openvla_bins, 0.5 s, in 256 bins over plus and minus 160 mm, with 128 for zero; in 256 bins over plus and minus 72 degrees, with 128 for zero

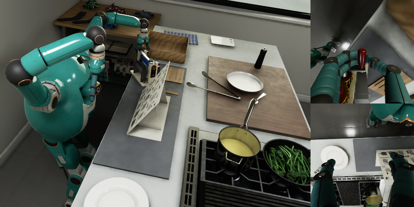R -239 -67 1128, -10 77 62, 16 -61 78, 126, tips 0 -75 146, 12 74 147, -12 74 147. L -97 -373 2027, -7 81 58, 89 -21 40, 14, tips 0 15 143, 12 -16 145, -12 -16 145. Base. Camera 1078, 10 -78 -62

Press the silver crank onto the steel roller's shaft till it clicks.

128 128 128 128 128 128 255 128 128 128 128 128 128 128 128 128 130 130 126 128 128 128 0 128 132 131 128 124 130 128 125 129 128 128 128
